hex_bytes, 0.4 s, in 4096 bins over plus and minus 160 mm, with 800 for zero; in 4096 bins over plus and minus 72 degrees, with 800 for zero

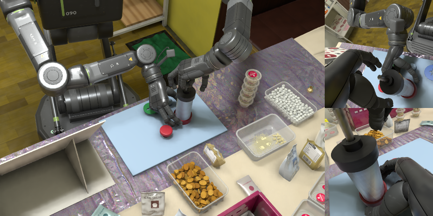R 122 1107 903, 70 69 -16, -22 0 -97, 70, tips 15 4 124, 24 89 126, 8 89 125, -10 42 57, -22 41 52. L 137 962 894, -1 100 -1, 99 1 -15, 69, tips 16 -5 124, 24 -88 125, 6 -89 125, -10 -40 66, -22 -39 59. Base. Camera 1139, 4 77 64, 100 -6 0

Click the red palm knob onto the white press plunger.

7A480952180286480531B7FF8137FF7F37FD8007F57D68028027E68648097E083A550A4196C7F47FE6D049A800800800800800800800800800800800800800800800800800800
